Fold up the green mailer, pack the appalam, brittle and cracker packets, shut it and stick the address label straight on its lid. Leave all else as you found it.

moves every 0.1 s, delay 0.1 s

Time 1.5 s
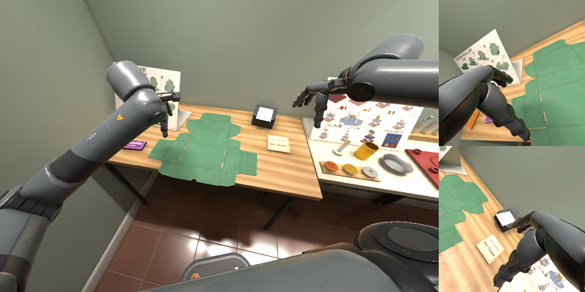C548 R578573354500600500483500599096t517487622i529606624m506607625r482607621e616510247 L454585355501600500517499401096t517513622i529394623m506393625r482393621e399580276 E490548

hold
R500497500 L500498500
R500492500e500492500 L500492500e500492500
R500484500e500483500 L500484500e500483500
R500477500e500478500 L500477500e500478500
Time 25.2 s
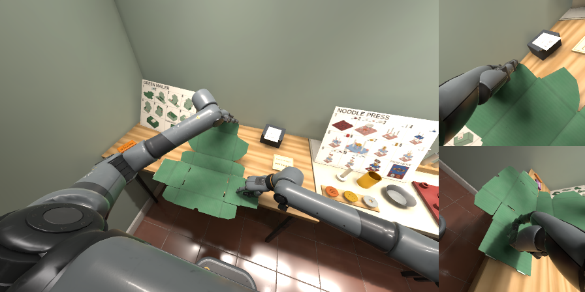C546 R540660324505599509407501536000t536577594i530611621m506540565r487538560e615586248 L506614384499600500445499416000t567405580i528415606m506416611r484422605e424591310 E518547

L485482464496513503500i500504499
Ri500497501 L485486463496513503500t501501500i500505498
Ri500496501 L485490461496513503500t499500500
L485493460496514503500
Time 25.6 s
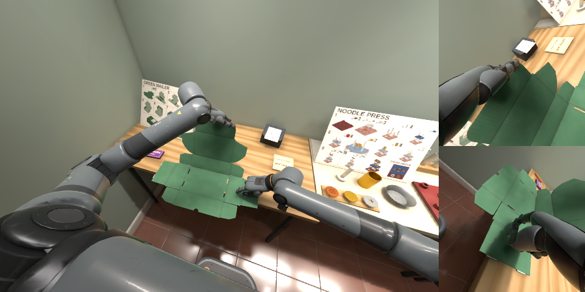C546 R540660324505599509407501536000t536577594i530611620m506540565r487538560e615586248 L499606368495600496430494429000t569406580i527417605m506416611r484422605e414588305 E518547

L485498460496514504500t498499500i500503499
L486501463497512504500t496498500i500503499
Ri500495502 L491503477497508503500t495498499
Lt494497499
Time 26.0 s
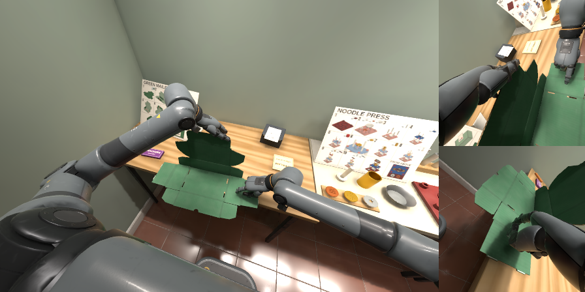C546 R540660324505599509407502536000t536577594i530611620m506540565r487538560e615586249 L492603350490599495418489445000t570407580i527419604m506416611r484422605e405586298 E518547

Ri499494502 Lt494497499i500503500
Lt496498500
Ri499494503
L501502505500498500500
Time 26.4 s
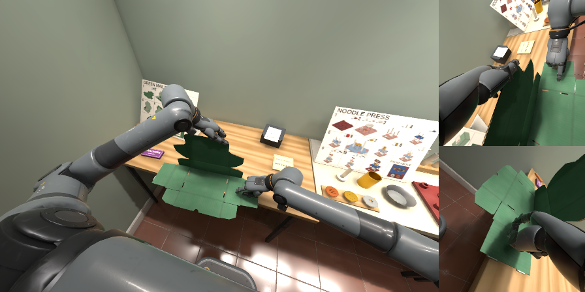C546 R540660324505599509407502536000t536577594i530611620m506540565r487538560e615586248 L491603348489599493416487448000t570407580i527420604m506416611r484422605e404586297 E518547

L507503522501492499500
L513504540501486498500t496497499
Ri499494502 L517507548502484497500i500501500
L518510549503484497500t495497499
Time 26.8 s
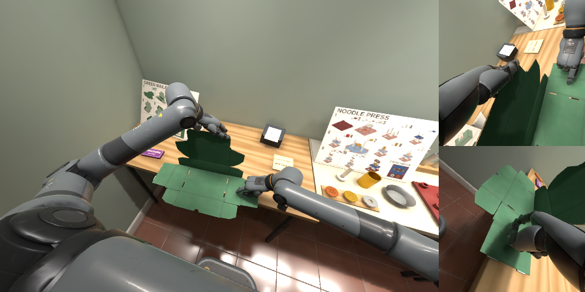C546 R540660324505599509407502536000t536577594i530611621m506540565r487538560e615586249 L495604359493600494423490437000t569407579i527420604m506416611r484422605e411587303 E518547

L518514548503484498500t495497500
L517518546504484498500t494496500
L517522544505485497500i500501500
L517526542505485497500t493496499i500501500
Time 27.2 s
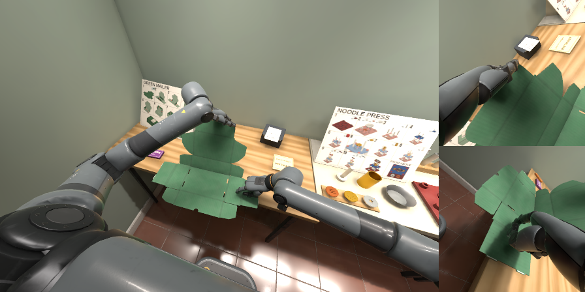C546 R540660324505599509407502536000t536577594i530611621m506540565r487538560e615586248 L502609376496600495437494423000t569406580i527420605m506416611r484421605e419588308 E518547

L517529540505485497500
Ri500495501 L516532538505485498500t498499500
L516531539504486498500t503502500i500499500
Ri499494502 L515525539504488498500t504502500
